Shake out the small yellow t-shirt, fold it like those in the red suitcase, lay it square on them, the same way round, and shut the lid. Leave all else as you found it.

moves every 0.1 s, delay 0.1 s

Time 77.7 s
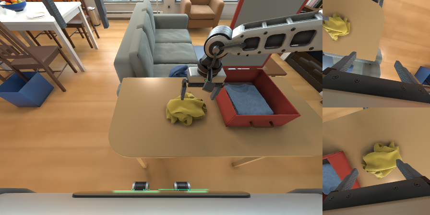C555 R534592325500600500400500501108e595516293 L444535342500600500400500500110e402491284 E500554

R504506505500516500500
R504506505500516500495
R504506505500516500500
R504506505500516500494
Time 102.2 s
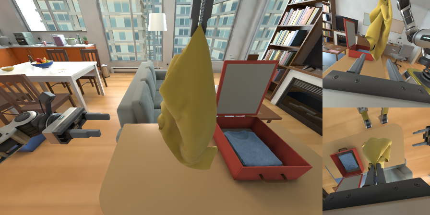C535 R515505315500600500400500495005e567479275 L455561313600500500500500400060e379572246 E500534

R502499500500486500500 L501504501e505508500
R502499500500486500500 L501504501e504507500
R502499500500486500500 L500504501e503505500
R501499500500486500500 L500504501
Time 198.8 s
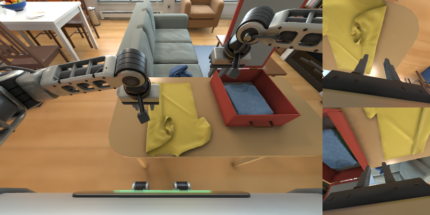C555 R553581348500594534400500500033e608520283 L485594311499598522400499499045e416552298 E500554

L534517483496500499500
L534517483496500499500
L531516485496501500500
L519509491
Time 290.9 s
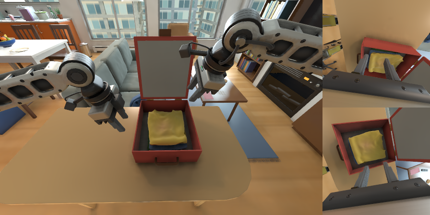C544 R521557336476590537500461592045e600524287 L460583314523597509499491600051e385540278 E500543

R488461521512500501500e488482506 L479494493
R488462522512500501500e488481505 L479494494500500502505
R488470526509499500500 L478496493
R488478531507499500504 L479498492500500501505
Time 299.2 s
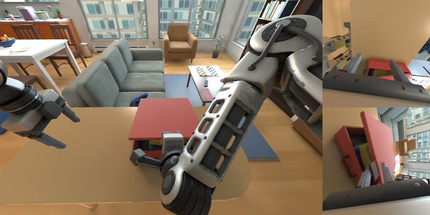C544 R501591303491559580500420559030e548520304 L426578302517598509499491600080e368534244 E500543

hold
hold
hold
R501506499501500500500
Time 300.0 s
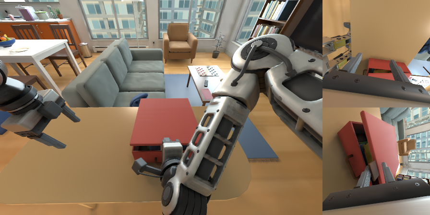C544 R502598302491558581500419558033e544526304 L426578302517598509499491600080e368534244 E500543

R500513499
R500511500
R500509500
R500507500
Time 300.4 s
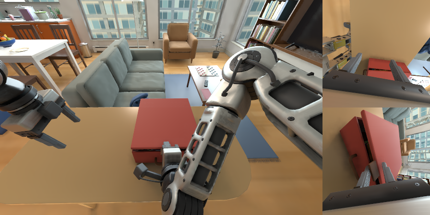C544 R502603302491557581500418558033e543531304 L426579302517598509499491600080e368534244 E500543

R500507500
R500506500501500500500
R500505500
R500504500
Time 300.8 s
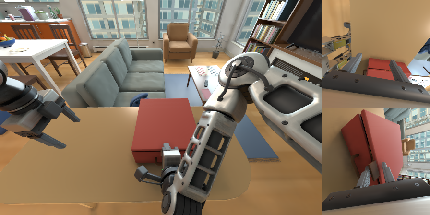C544 R502606302491557582500418557033e541533304 L426579302517598509499491600080e368534244 E500543

R500504500
hold
hold
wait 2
R500502500
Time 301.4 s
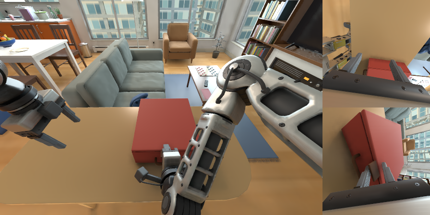C544 R502607302491557582500418557033e541534304 L426579302517598509499491600080e368534244 E500543

R500503500
R500503500
R500503501
R500503501
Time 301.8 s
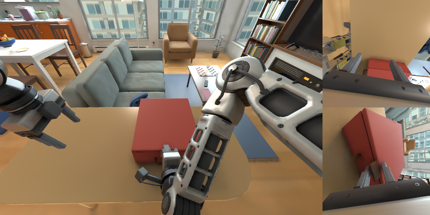C544 R502608302491556582500418557033e541535304 L426578302517598509499491600080e368534244 E500543

R500504500
R500505500
R500500500500500500500
R500500500499500500500
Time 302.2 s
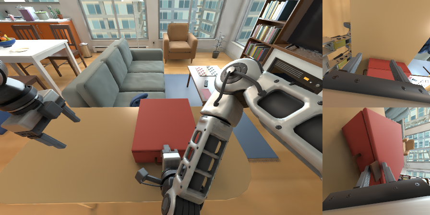C544 R502608302491555583500417556033e540535304 L426579302517598509499491600080e368534244 E500543

hold
hold
hold
hold
R501500499497500500507
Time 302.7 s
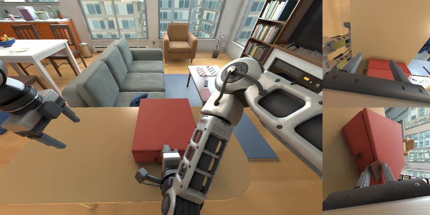C544 R502608302491556582500417556033e541535304 L426579302517598509499491600080e368534244 E500543

R501498497496500500513
R501497495496500500500
R501497496496500500500
R507498497494500500500
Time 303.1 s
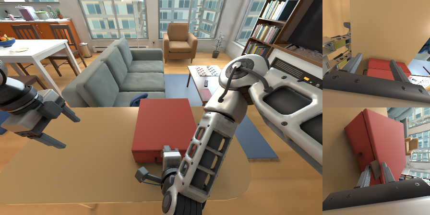C544 R502607300491561579500421561033e543533304 L426578302517598509499491600080e368534244 E500543

R514498497490500500500
R517499497488500500500
R517499497489500500500
R516499497489500500500
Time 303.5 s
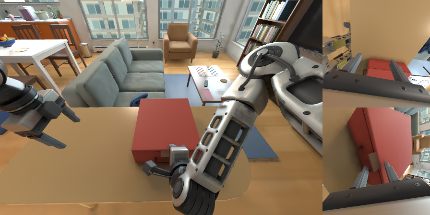C544 R509607299491573568500431573046e555527304 L426578302517598509499491600080e368534244 E500543

R516497498488500500500
R514494500487500500503
R512490501487500500504
R510487502487500500500
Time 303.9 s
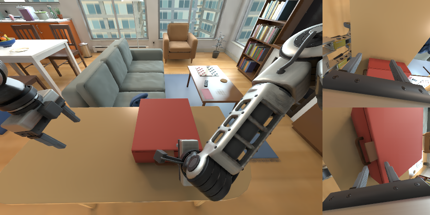C544 R515603299491585551500448586050e570517301 L426579302517598509499491600080e368534244 E500543

R510487503486500500503e530471483
R510487503486500500500e527472482
R509486503486500501500
R509486502486499501500e527487481
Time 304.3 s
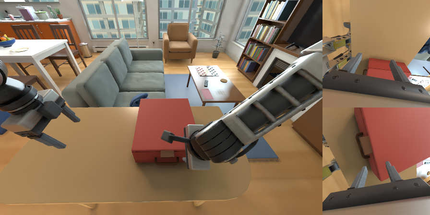C544 R519598300490593535500465594053e582506293 L426579302517598509499491600080e368534244 E500543

R511486503487499500513e529497483 L500500500500500500506
R519484506490500500500
R528483510493500501511 L500500500500500500505
R532482511495500501500
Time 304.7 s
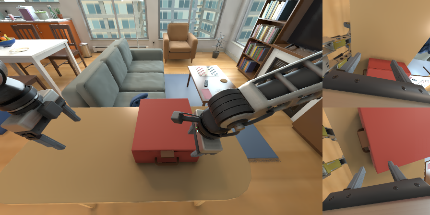C544 R529590303489597519500481598077e597504283 L426579302518598509499491600092e368534244 E500543

R532481511495500501511e536511470 L500500500500500500506
R531481511495499500500e532514472
R532482511495499500511e523510475 L500500500500500500506
R532481512495500500500e518505477
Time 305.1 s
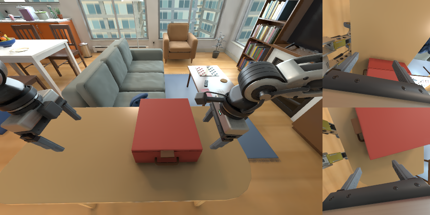C544 R541583307487598512500487599099e611508271 L426578302518598509499491600104e368534243 E500543

R532481512495500501511 L500500500500500500506
R531481512495500501500
R529483511495500500500
R518489506
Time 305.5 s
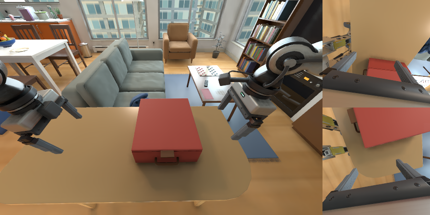C544 R555574312486599505500495600110e616511263 L426578302518598509499491600110e368534244 E500543

R506496502
hold
hold
hold
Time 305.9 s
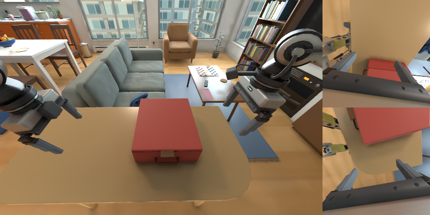C544 R556573313486599504500496600110e617511262 L426578302518598509499491600110e368534244 E500543

hold
hold
hold
hold
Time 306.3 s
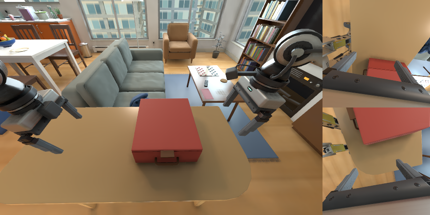C544 R556573313486599504500496600110e617511262 L426578302518598509499491600110e368534244 E500543

hold
hold
hold
hold
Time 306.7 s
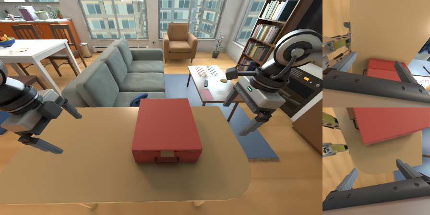C544 R556573313486599504500496600110e617511262 L426578302518598509499491600110e368534244 E500543

done
